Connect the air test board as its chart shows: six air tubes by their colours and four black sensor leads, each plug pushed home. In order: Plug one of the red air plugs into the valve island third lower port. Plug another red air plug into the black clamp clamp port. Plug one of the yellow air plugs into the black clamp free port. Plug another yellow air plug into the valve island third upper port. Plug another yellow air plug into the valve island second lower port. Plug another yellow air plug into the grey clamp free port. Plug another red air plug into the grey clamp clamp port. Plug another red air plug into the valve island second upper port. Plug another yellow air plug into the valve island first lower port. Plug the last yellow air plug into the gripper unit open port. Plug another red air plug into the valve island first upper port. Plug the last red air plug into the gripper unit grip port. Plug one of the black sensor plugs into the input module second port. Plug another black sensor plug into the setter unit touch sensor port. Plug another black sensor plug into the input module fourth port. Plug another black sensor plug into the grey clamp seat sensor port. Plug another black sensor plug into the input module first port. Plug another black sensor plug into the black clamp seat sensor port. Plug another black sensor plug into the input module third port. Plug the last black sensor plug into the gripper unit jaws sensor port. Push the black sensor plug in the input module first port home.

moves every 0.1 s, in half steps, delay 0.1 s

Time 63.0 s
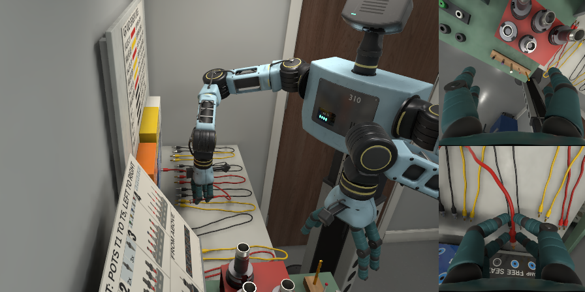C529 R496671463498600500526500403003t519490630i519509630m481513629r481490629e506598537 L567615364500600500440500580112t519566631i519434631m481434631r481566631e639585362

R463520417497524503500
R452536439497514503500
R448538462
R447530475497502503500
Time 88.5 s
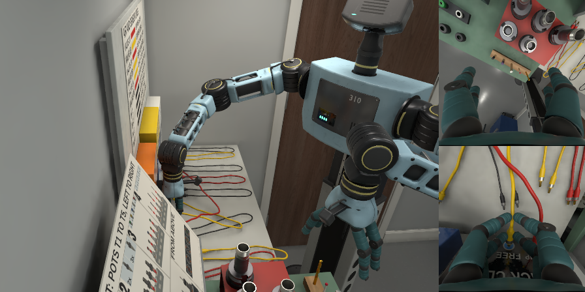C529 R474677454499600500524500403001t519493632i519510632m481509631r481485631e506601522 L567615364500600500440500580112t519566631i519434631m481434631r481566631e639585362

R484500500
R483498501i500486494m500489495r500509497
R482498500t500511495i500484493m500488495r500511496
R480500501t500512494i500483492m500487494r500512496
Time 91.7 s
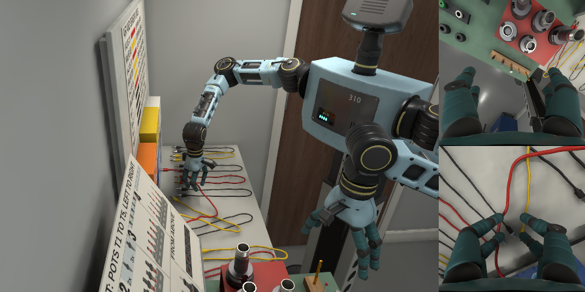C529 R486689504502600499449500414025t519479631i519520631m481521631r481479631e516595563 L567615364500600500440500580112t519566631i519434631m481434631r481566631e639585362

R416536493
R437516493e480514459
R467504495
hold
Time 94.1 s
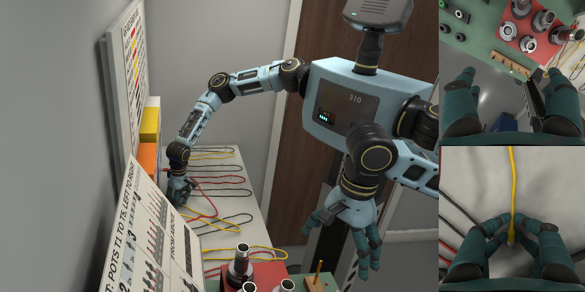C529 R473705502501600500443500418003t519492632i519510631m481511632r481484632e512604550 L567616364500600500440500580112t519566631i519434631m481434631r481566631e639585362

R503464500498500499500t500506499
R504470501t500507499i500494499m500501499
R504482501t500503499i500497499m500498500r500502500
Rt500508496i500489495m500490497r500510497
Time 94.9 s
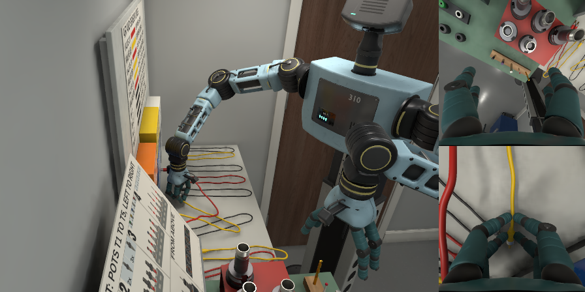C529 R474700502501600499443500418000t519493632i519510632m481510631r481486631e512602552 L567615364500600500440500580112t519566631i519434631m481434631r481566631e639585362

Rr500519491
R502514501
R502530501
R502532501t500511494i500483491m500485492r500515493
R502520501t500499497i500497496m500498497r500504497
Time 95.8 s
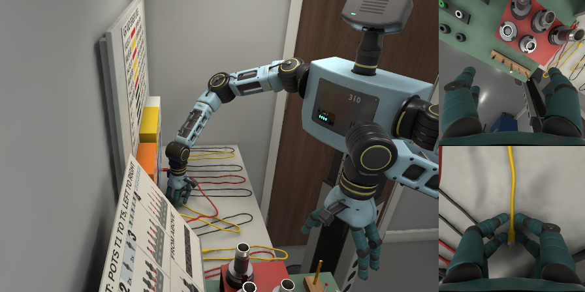C529 R474705502501600499443500418013t519485631i519514630m481516631r481484630e512604550 L567615364500600500440500580112t519566631i519434631m481434631r481566631e639585362

Ri500502500m500502500
Rt500501500
Rr500501500
R503496500
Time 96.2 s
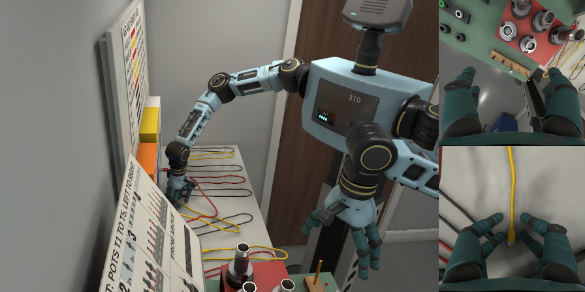C529 R473705502501600499443500418026t519479632i519521631m481521631r481479631e512604550 L567615364500600500440500580112t519566631i519434631m481434631r481566631e639585362

R503478500
R502456501
R502442501
R503440500
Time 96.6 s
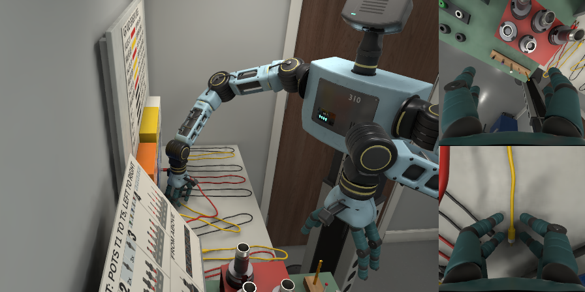C529 R474702502501600499443500418025t519479631i519520631m481521631r481480631e512603552 L567615364500600500440500580112t519566631i519434631m481434631r481566631e639585362

R503458500
R503476500
hold
hold
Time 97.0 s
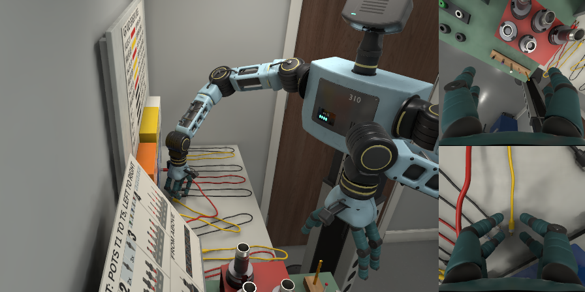C529 R474694502501600499443500418025t519479631i519520631m481521631r481480631e512600555 L567615364500600500440500580112t519566631i519434631m481434631r481566631e639585362

hold
R501522498500502500500
R500542497500506500500
R501552496e492522469
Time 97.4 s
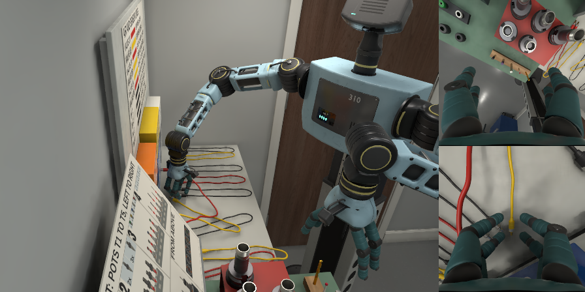C529 R474695502501600499443500418025t519479631i519520631m481521631r481480631e512600555 L567615364500600500440500580112t519566631i519434631m481434631r481566631e639585362

R501548496500504500500
R501542498
R503534500t500505500i500495500m500494500r500505500
R503522503i500491500m500490500
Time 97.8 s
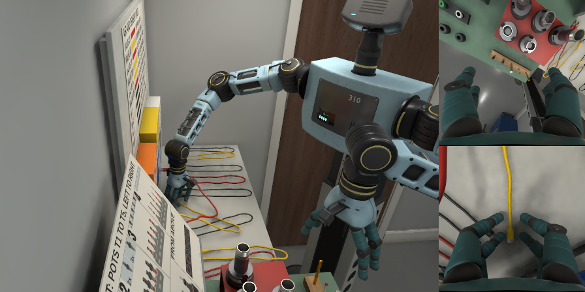C529 R473705501502600499441500419025t519480631i519520631m481521631r481480631e511604549 L567615364500600500440500580112t519566631i519434631m481434631r481566631e639585362

Rt500505500i500494501m500495500r500505500
R505510504t500505500i500496500m500495500r500505500
Rt500505500i500497500m500495500r500505500
Ri500497500r500505500
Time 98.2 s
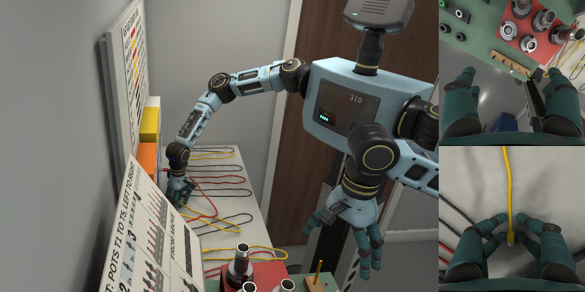C529 R474705501501600499441500420012t519486631i519514631m481516631r481482631e511605549 L567615364500600500440500580112t519566631i519434631m481434631r481566631e639585362

Rr500505500
R502506501r500506500
R502502501t500505500i500495500m500495500r500501500
R503498500i500495500m500495500
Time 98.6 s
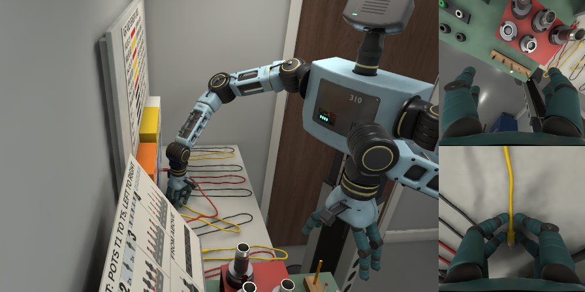C529 R474705501501600500441500420006t519489631i519511631m481512631r481484632e511605549 L567615364500600500440500580112t519566631i519434631m481434631r481566631e639585362

R501490498t500506500i500495500m500499500
R503476500t500507499i500494499
R502464501t500508499i500493499m500501499
R503468503t500504498i500496498m500497499r500503499
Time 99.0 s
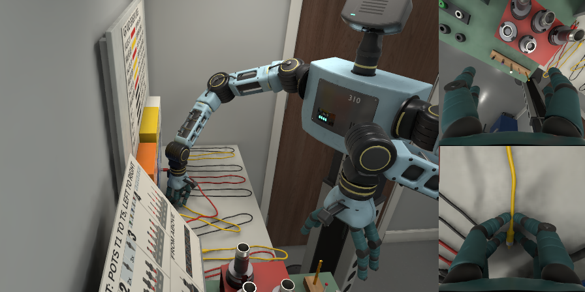C529 R473704501502600499441500419002t519492632i519510632m481511632r481483632e511604550 L566615364500600500440500580112t519566631i519434631m481434631r481566631e639585362

Rt500509496i500488495m500489496r500511497
Rt500514493i500480490m500482493r500518493
hold
Rt500510496i500487495m500491497r500508497
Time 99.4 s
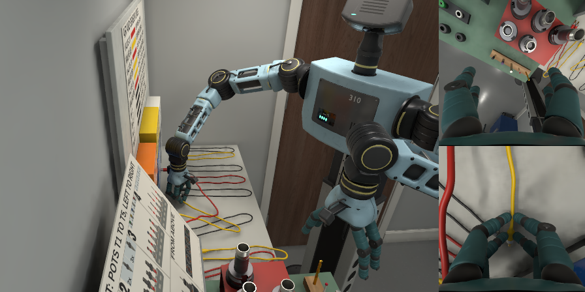C529 R474700501502600499441500419001t519492633i519509632m481504629r481491629e512602552 L567615364500600500440500580112t519566631i519434631m481434631r481566631e639585362

Rm500496499r500503499
hold
hold
Ri500486494m500495497r500504498
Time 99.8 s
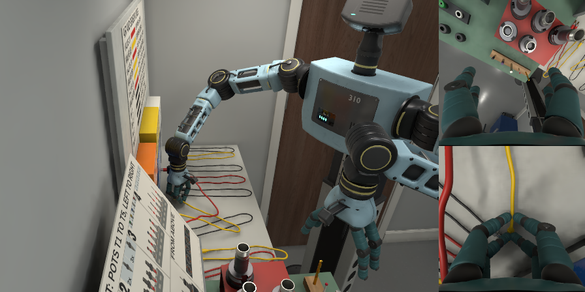C529 R474700501502600499441500419001t519492633i519509632m481504630r481491629e512602552 L567615364500600500440500580112t519566631i519434631m481434631r481566631e639585362

Rt500511495
hold
R503506500t500507496i500490495m500498499r500503499
R502514501t500502498i500496498m500503501r500501501
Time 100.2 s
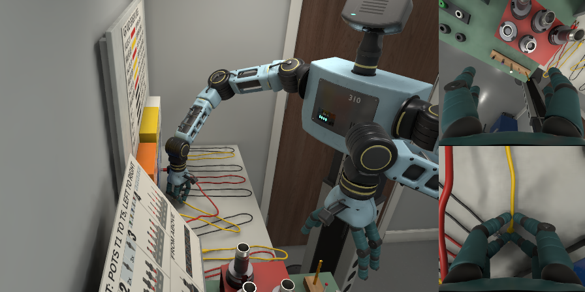C529 R474700501502600499441500419001t519492633i519509632m481504629r481491629e512602552 L567615364500600500440500580112t519566631i519434631m481434631r481566631e639585362

R502514501t500488499i500510499m500516502r500489502
R502510501t500487499i500512499m500516502
Rt500487499i500513499m500514501r500489501
R503500500t500494499i500507499m500507500
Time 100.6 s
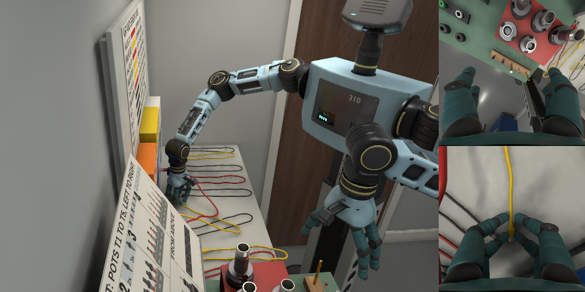C529 R474703501502600499441500419014t519484632i519514632m481514631r481485631e512603551 L567615364500600500440500580112t519566631i519434631m481434631r481566631e639585362

R502484501t500499500i500502500
R502466501t500501500r500499500
R502454501
R502454501
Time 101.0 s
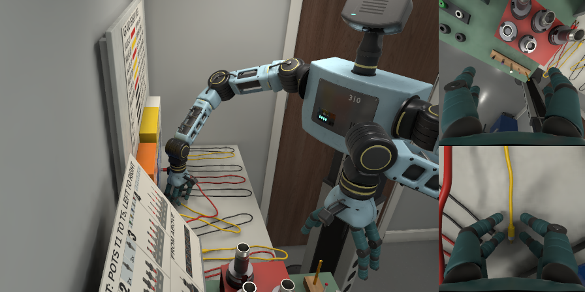C529 R474701501502600499441500419026t519479631i519521631m481521631r481479631e512602552 L567615364500600500440500580112t519566631i519434631m481434631r481566631e639585362

R503466500
hold
hold
hold
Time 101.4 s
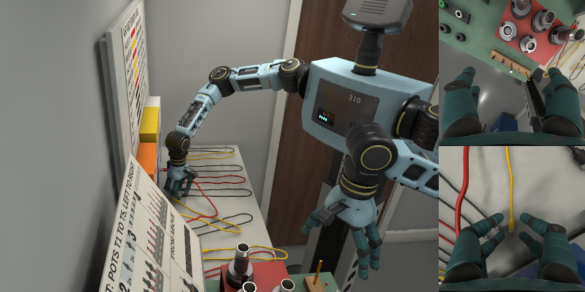C529 R474695501501600499441500419025t519479631i519521631m481521631r481479631e512600555 L567615364500600500440500580112t519566631i519434631m481434631r481566631e639585362

hold
R501520498
R501542498
R501552498
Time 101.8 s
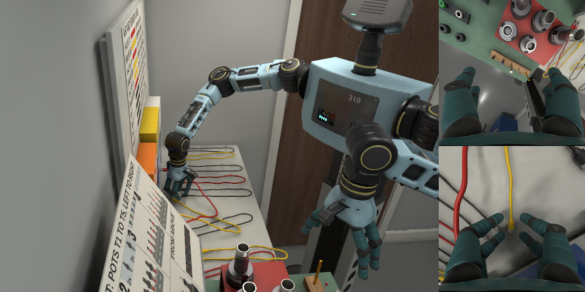C529 R474696501502600499441500419025t519479631i519521631m481521631r481479631e512600554 L567615364500600500440500580112t519566631i519434631m481434631r481566631e639585362

R503548500
R503540500
R504534501
R503522503
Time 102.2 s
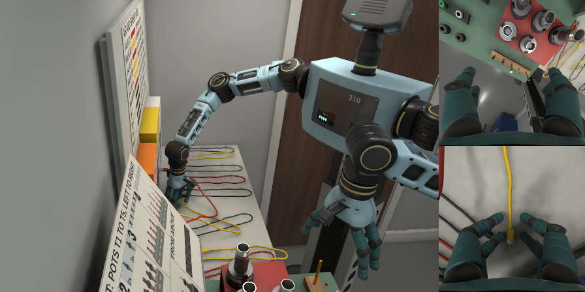C529 R474705501502600499441500419025t519479631i519521631m481521631r481479631e512605550 L567615364500600500440500580112t519566631i519434631m481434631r481566631e639585362

hold
hold
Rt500505500i500495500m500495500r500505500
Rm500490500r500509500
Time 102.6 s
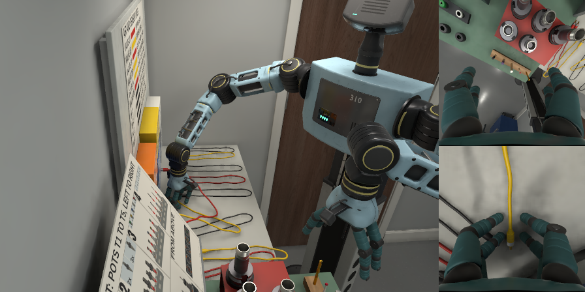C529 R474705501501600499441500419024t519480631i519521631m481521631r481479631e512605549 L567615364500600500440500580112t519566631i519434631m481434631r481566631e639585362

Rt500505500
Rt500505500i500494500m500495500r500505500
Rt500505500i500495500m500496500r500505500
Ri500495500r500505500
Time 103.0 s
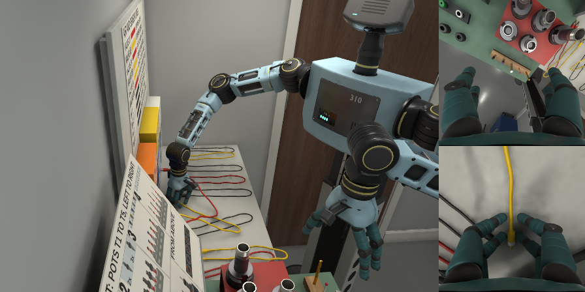C529 R474705501501600500440500420012t519487631i519515631m481513631r481482631e512605549 L567615364500600500440500580112t519566631i519434631m481434631r481566631e639585362

hold
R502506501
R502502501t500505500i500494500m500495500r500506500
R502496501
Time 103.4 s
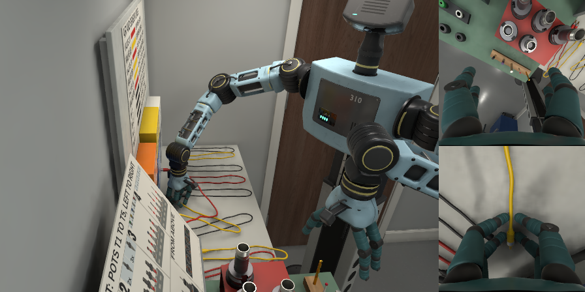C529 R474705501501600500440501420005t519489631i519511631m481512631r481483632e512605549 L567615364500600500440500580112t519566631i519434631m481434631r481566631e639585362

R501490498497500500500t500505500i500495500m500498500r500506500
R503476500t500506499i500494499m500501499r500501499e498482509
R503464500t500507499i500493499
R503468503t500506499i500494499
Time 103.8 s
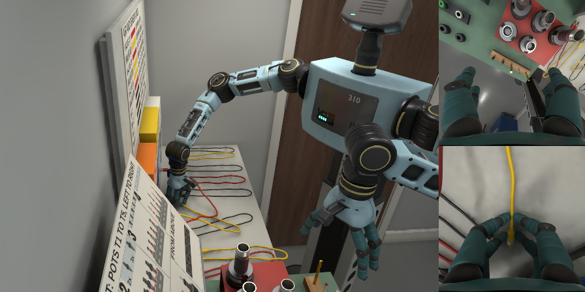C529 R474703501501600499441500420002t519491632i519509632m481512632r481484632e512604550 L566615364500600500440500580112t519566631i519434631m481434631r481566631e639585362

Rt500507497i500490496m500490497r500511497
Rt500512493i500482490m500483493r500519493
Rt500516491i500476487m500478490r500524490
Rm500478490
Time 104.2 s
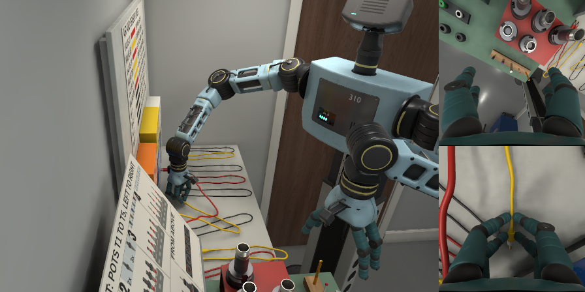C529 R474700501501600499441500420001t519492632i519508632m481511631r481487631e512602552 L567615364500600500440500580112t519566631i519434631m481434631r481566631e639585362

hold
hold
hold
R503502500
R502516501
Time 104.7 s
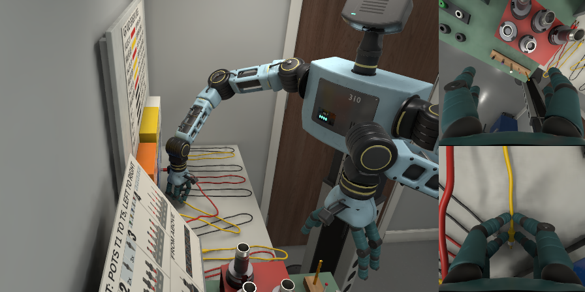C529 R474700501501600499441500420000t519492632i519508632m481511632r481488631e512602552 L567615364500600500440500580112t519566631i519434631m481434631r481566631e639585362

R502528501i500478488r500521490
R502528501t500509495i500486492m500486493r500514494
R503518500t500497498i500500497m500499498r500502498
R504512498t500489499i500511499m500508500r500493500
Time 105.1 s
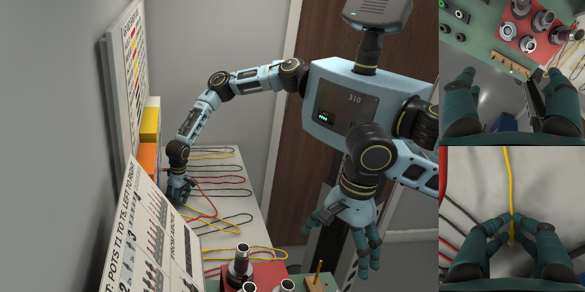C529 R474704501502600499440500420001t519492632i519508632m481511632r481487631e512604550 L567615364500600500440500580112t519566631i519434631m481434631r481566631e639585362

R505510497t500488500i500513500m500510500r500492500
R504510498t500489500i500512500m500510500r500491500
R504510498t500495500i500506500m500510500
R504510501i500503500m500509500r500493501
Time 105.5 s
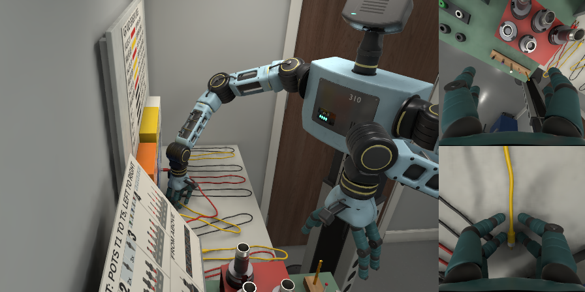C529 R474706500501600499440500420021t519481631i519518631m481517630r481483630e512605549 L567615364500600500440500580112t519566631i519434631m481434631r481566631e639585362

Rm500508501
Rt500498501r500494502
Rt500499500i500500501r500497501
Rt500504499i500493498m500494499r500505499
Rt500509497i500486495m500486496r500512496
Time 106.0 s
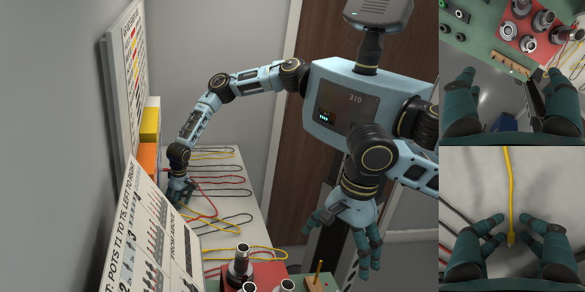C529 R474706500501600499440500420023t518480630i519519631m481522630r481481630e512605549 L567615364500600500440500580112t519566631i519434631m481434631r481566631e639585362

R503510503t500511497i500483494m500483495r500516495
R502510501498500496500t500507498i500489496m500486496r500513496
Rt500502500i500497499m500495499r500505499
R503508503t500498502i500504503m500500502r500500502
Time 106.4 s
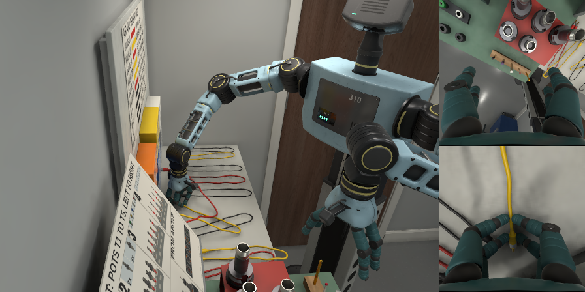C529 R474706500501600499440500420002t519489628i519507627m481514628r481488628e512605549 L567615364500600500440500580112t519566631i519434631m481434631r481566631e639585362

Rt500500501i500500501m500496500r500504500
Rt500505498i500493497m500490497r500510497
Rt500508497i500487495m500486495r500514495
hold
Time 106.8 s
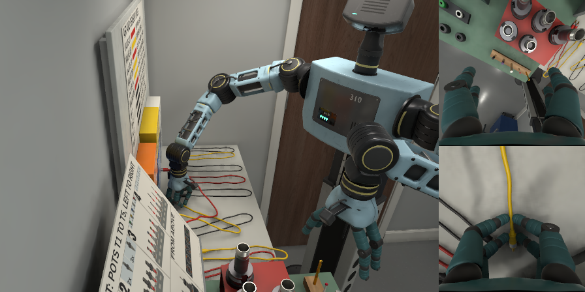C529 R474706500501600498440500420001t519490628i519507628m481514628r481489628e512605549 L567615364500600500440500580112t519566631i519434631m481434631r481566631e639585362

hold
Rt500507497m500485495r500514494
R503506503t500508497i500489495
R503504503
R503498503r500515495
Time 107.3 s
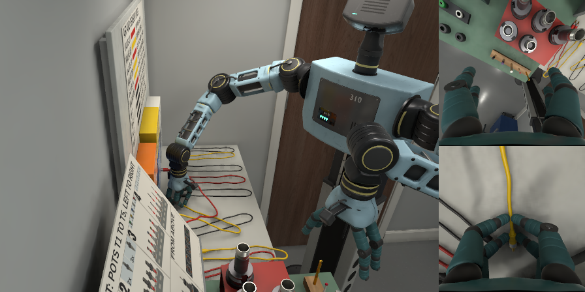C529 R474706500501600498440500420001t519490629i519507628m481513629r481489628e512605549 L567615364500600500440500580112t519566631i519434631m481434631r481566631e639585362

R505492504r500515494
R505482504i500488494m500485494
R503468503498500499500r500516493
R502466501t500509496m500484493
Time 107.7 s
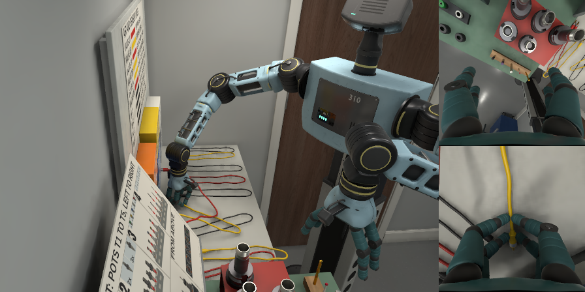C529 R474705500502600498441500420001t519490629i519507628m481513629r481489629e512604550 L567615364500600500440500580112t519566631i519434631m481434631r481566631e639585362

hold
R503490500
hold
hold
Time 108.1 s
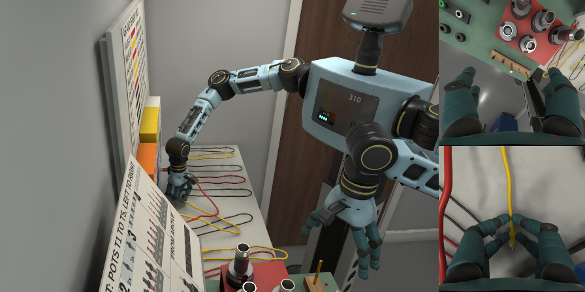C529 R474701500503600498441500420001t519490629i519507628m481513629r481489629e512602552 L567615364500600500440500580112t519566631i519434631m481434631r481566631e639585362

hold
R533488505t500511495i500484492m500481491r500519491
R564476509t500515492i500478487m500474486r500526485
R584458513500498500500t500516492i500477486m500473485
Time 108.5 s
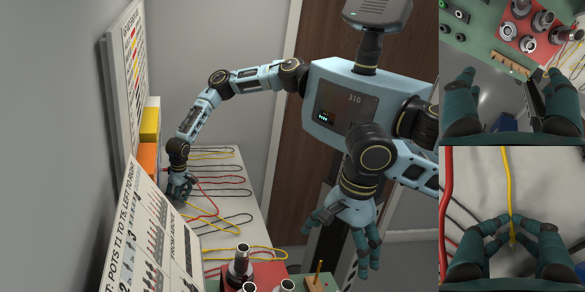C529 R477700501503600498441500420000t519490629i519507628m481513629r481489629e513601555 L567615364500600500440500580112t519566631i519434631m481434631r481566631e639585362

R583440517500494500500r500526485
R567416521500486500500
R546394530501476498500t500516492
R523382547503458500500
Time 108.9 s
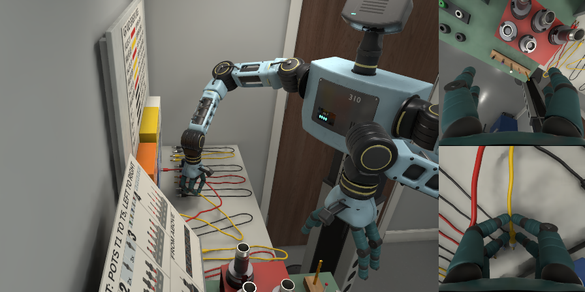C529 R488691503502600498443499418000t519490629i519506628m481513629r481490629e516595563 L567615364500600500440500580112t519566631i519434631m481434631r481566631e639585362

R504380565503440503500
R484388582503426505500i500477486m500473485
R468404589503420505500
R444438576503432503500r500527485
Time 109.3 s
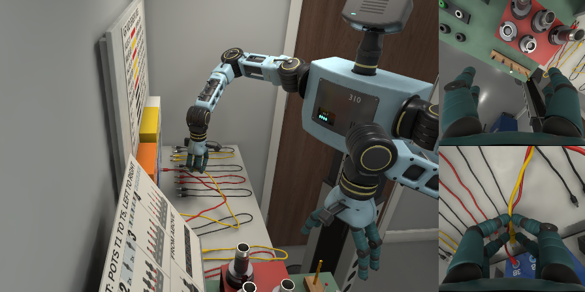C529 R490671513500600499471499404000t519491629i519506628m481512629r481490629e524585575 L567615364500600500440500580112t519566631i519434631m481434631r481566631e639585362

R427472556502452501500
R423498531502474501500
R428508512502488501500r500527484
R441512501502494501500t500516492
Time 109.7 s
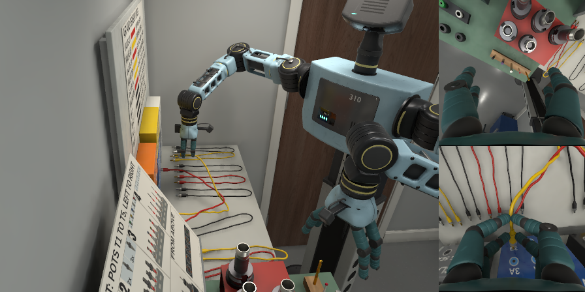C529 R479664523499600499503499400000t519491629i519506628m481512629r481490630e527582578 L567615364500600500440500580112t519566631i519434631m481434631r481566631e639585362

R454510497
R473504498
hold
R497498500
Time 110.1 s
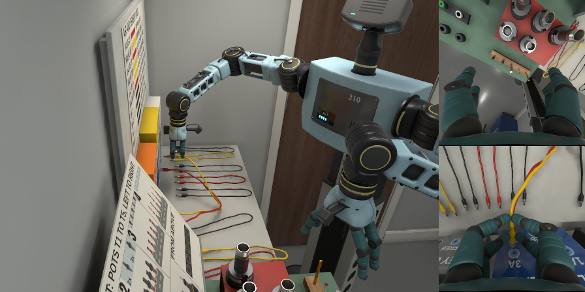C529 R470666523499600500506500400000t519491629i519506628m481512629r481490630e523585574 L567615364500600500440500580112t519566631i519434631m481434631r481566631e639585362

hold
hold
hold
hold
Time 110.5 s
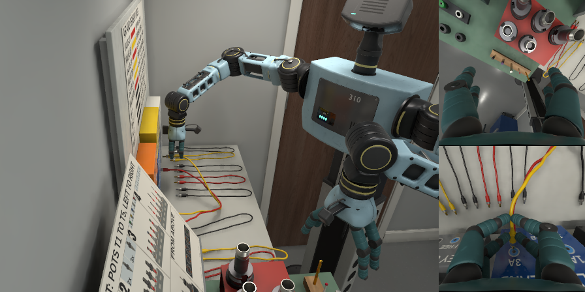C529 R469666523498600500506500400000t519491629i519506628m481512629r481490630e523585574 L567615364500600500440500580112t519566631i519434631m481434631r481566631e639585362

hold
R500498500
R494500500500498503500
R490500499499496504500
R489500501499496504500
R489502501
